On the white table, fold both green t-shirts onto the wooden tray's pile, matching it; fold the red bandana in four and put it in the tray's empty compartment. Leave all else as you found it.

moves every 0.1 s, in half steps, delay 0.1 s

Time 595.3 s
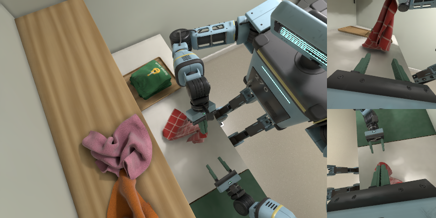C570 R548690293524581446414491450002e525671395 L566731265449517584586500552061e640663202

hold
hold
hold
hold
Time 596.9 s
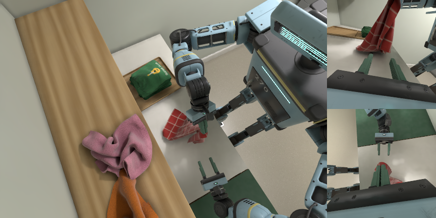C570 R548690293523581446414491450002e525671395 L555732267472514595596500528049e621665210

L467504518504524502500
L466504520504524500500
L468504520504524500500
L469504523504526500500
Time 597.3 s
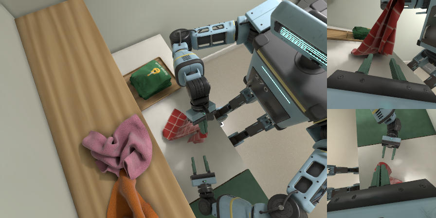C570 R548690293523581446414491450002e525671395 L547733271490511599599499510049e608671220

L469504528504526500500
L469504528504524502500
L476504522502518501500
L485502517502512501500
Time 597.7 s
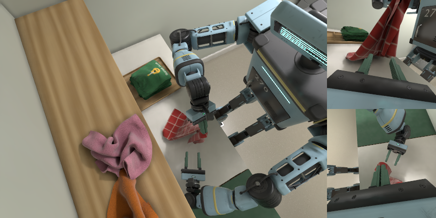C570 R548690293524581446414491450002e525671395 L541734277509508599600500491049e596681236

L493502510502506501500
hold
hold
hold
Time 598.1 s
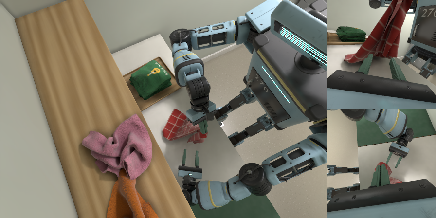C570 R548690293524581446414491450002e525671395 L540734279513507599599500487049e593687246

hold
hold
hold
hold
L500500509
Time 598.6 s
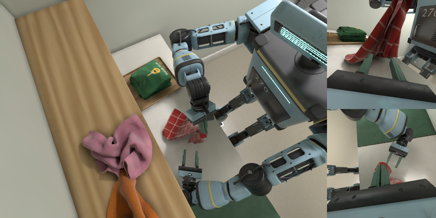C570 R548690293524581446414491450002e525671395 L540734278513507599599500487049e593687246

L501500521
L503502530
L507504537
L506502538
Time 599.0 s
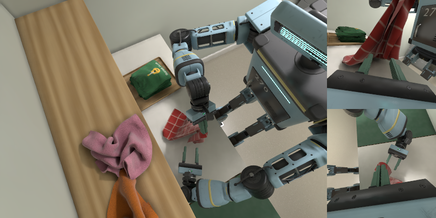C570 R548690293524581446414491450002e525671395 L540734283513507599599500487049e593684243

L505502536
L503502530
L501500521
L499500511
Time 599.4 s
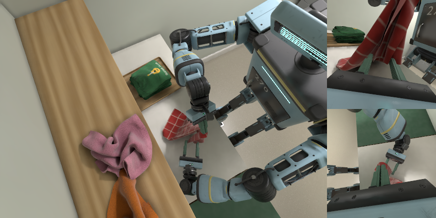C570 R548690293524581446414491450002e525671395 L541735290513507599599500487049e593681241

hold
hold
hold
hold
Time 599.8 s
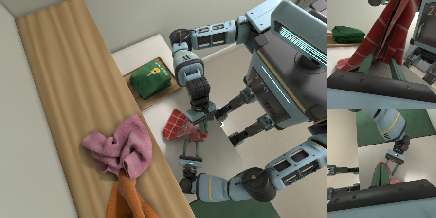C570 R548690293524581446414491450002e525671395 L541735291513507599599500487049e593681241

hold
hold
hold
hold
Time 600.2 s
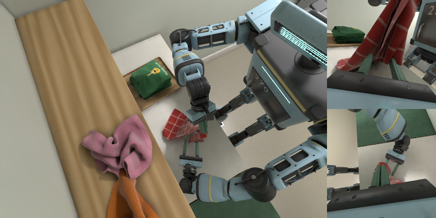C570 R548690293524581446414491450002e525671395 L541735291513507599599500487049e593681241

hold
L502500501500500500491
hold
L501500498500500500491
L498500499500500500491
L500500500
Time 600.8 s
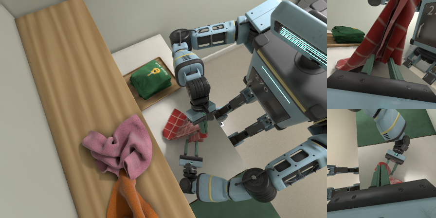C570 R548690293524581446414491450002e525671395 L541735291513507599599500487039e593681241

L500500500500500500491
hold
L500500500500500500491
hold
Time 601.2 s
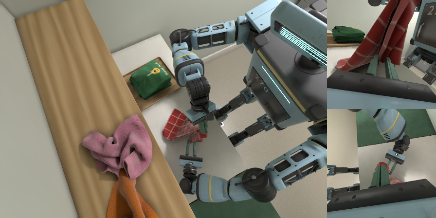C570 R548690293524581446414491450002e525671395 L541735291512507599599500487022e593681241

L500500500500500500495
hold
L500500500500500500497
hold
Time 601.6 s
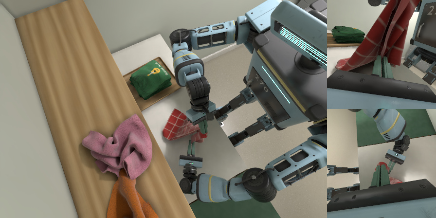C570 R548690293524581446414491450002e525671395 L541735291513507599599500487005e593681241

hold
hold
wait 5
R500496504 L504498497498492499500
R502494510499500502500 L510494494498484499500
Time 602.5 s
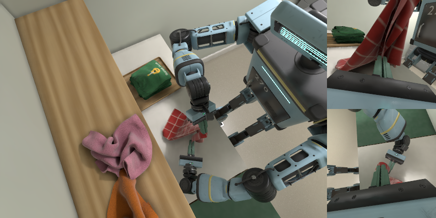C570 R548690293524581446414491450002e525671395 L541735291513507599599500487002e593681241

R503490512496500503500 L514488489498476499500
R504488515496500503500 L517484488498470499500
R503486517 L517480488496468500500
R503484517498502504500 L516478490496468500500
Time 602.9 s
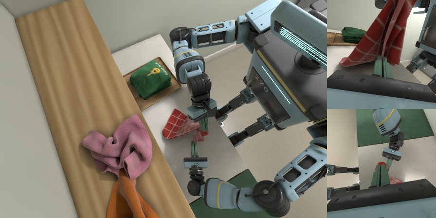C570 R548688295522580444414489450002e525671398 L544733289496509600600499504002e600673228

R500484518 L514476489497468501500
R499484517498500504500 L512476488498468499500
R499484517496500503500 L512474488496468498500
R497484516496500503500 L511474490493470497500
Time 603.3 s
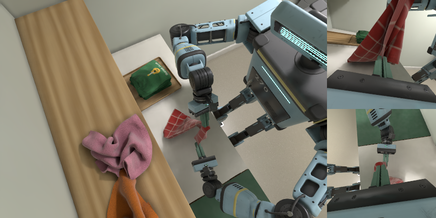C570 R549685299520580443414487451002e525669401 L547728287472511595596500528002e612666215

R495484515498500504500 L510472489493470497500
R493484514498500504500 L507474490492470494500
R493484514496502503500 L507474490490470493500
R493484514496502503500 L504470491488472492500
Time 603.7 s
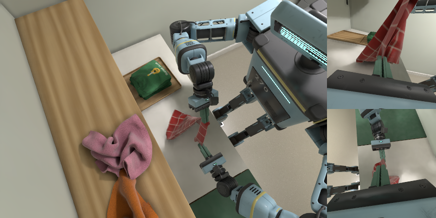C570 R548681302518579441414483452002e525668405 L549722285452517586587499549002e625662207

R493482514498500504500 L504468491486472491500
R491482515498500504500 L504466491486474491500
R491482515498500504500 L506464492486476491500
R491484515496502503500 L506464492484480492500
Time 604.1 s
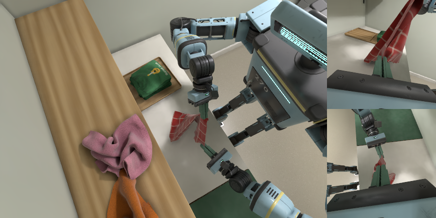C570 R546678306515578439414480453002e525666408 L550715283437528572575500566002e638662203

R491482515496502503500 L506464492481482493500
R491482515497500505500 L507462490478482494500
R491482515497500505500 L507460490473482496500
R491484514496502503500 L506458492471486500500
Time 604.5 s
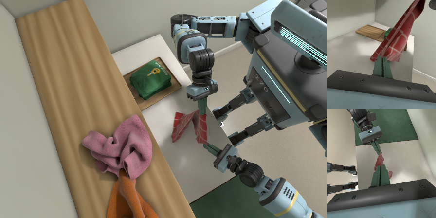C570 R544674309513577437414477454002e525664412 L552707282429540558565506575002e649670202

R493484514496502503500 L505462494470494503500
R494486513 L506466496469500505500
R495488511498500504500 L507470499469504505500
R498490510 L507472499470508508500e486468496
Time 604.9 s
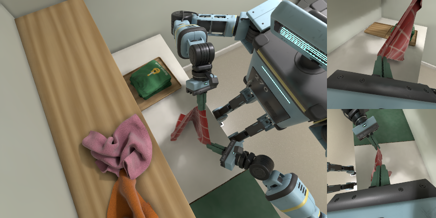C570 R543671312510576436414474455002e526663415 L553699280425550543560525576002e648668202

R499490511499500502500 L507474499472510509500
R499490511499500502500 L507476499472512509500
R499490511498502504500 L506476501472514507500
R499490511 L506474501472514507500
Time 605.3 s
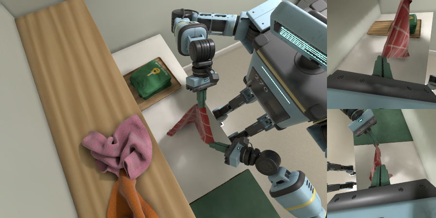C570 R542668314509575435415472456002e526662417 L555693280425554537563544564002e646662201

R501490512498500504500 L509472500473516505500
R501490512498500504500 L511468501473516505500
R502488514496502503500 L512462503473516501500
R503486517496502503500 L515454505476516495500
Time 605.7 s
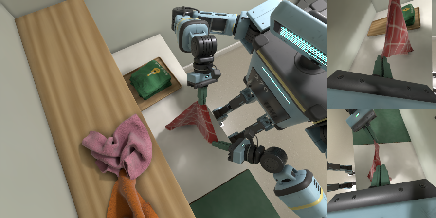C570 R543667316507575434415470457002e526662420 L556688280426558535567556548002e644655201

R504486520497502505500 L517448506483510490500
R507488519497502507500 L519444507490504484500e482440509
R507488519497502507500 L522444510494498480500
R509490519497502505500 L523444513498494477500
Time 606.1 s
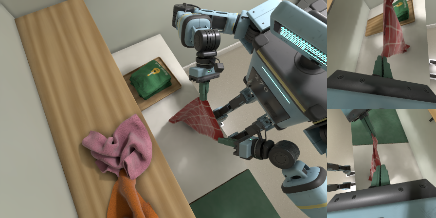C570 R544664320504573431416465459002e528660424 L560676282433567532574558533002e641645202

R510490520497502505500 L523444513502492477500
R513492519497500505500 L523444513501492478500
R510492516497500505500 L519452511501494483500
R507494512498502504500 L513466506501494487500
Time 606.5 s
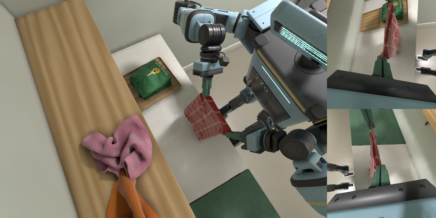C570 R546662323501571429417461460002e529660428 L565664285443577528581546536002e636634205

R503498508 L508480502502496492500
L503490499
hold
hold
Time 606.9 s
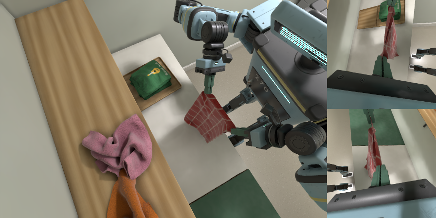C570 R548661324499569428417459461002e529659429 L566659286448581528583540539002e634630206

hold
hold
hold
hold
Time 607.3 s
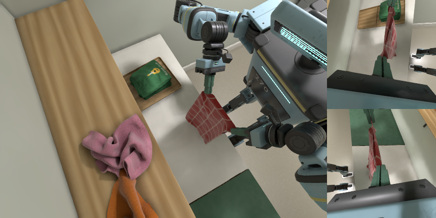C570 R548661324499569428417459461002e530659429 L566659286448581528583540539002e634630206

hold
hold
hold
hold
